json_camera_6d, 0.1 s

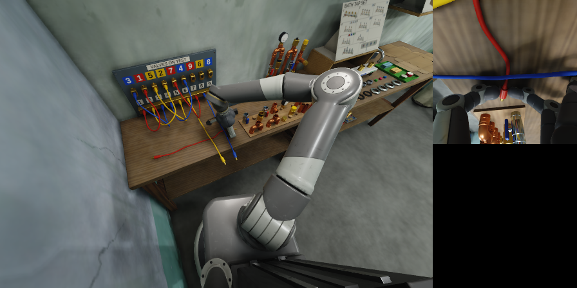R 83 -82 884, 28 44 85, -25 -83 50, 14, tips 0 -21 156, 30 125 157, 0 16 160, -30 124 157. Base. Camera 691, 0 -56 -83
{"arm": {"position": [0.083, -0.082, 0.884], "rotation": [-0.927, 0.352, 0.125, -0.246, -0.828, 0.504], "gripper": 0.014, "thumb": [0.000, -0.021, 0.156], "index": [0.030, 0.125, 0.157], "middle": [0.000, 0.016, 0.160], "ring": [-0.030, 0.124, 0.157]}, "base": [0.000, 0.000, 0.000]}

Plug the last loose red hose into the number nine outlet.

{"arm": {"position": [0.083, -0.081, 0.888], "rotation": [-0.928, 0.351, 0.128, -0.245, -0.830, 0.500], "gripper": 0.012, "thumb": [0.000, -0.024, 0.157], "index": [0.030, 0.124, 0.157], "middle": [0.000, 0.011, 0.160], "ring": [-0.030, 0.124, 0.157]}, "base": [0.000, 0.000, 0.000]}
